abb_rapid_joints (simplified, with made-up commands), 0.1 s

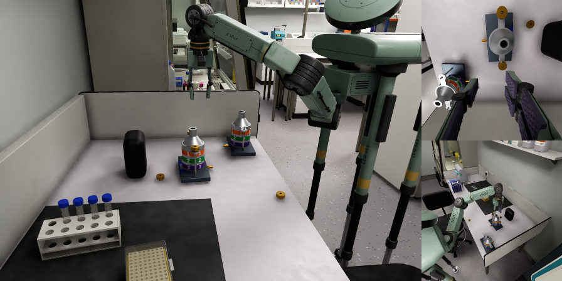R joints -45 121 72 75 57 110 -123, 725 -23 1076, -3 -10 -99, 99 -17 -1, 44. Torso joints 553. Base. Camera 957 966 1312, -25 -89 -38, -97 26 1
MoveAbsJ [-44.9,120.7,71.9,74.9,56.6,110.2,-123.1], v10, fine, tool0;
g_MoveTo 44.0;
Set_torso [553.3];
Set_base [0.0,0.0,0.0];

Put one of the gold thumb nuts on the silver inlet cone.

MoveAbsJ [-43.1,118.8,76.6,68.7,59.8,107.2,-125.4], v300, fine, tool0;
Set_base [-0.1,-0.1,0.0];
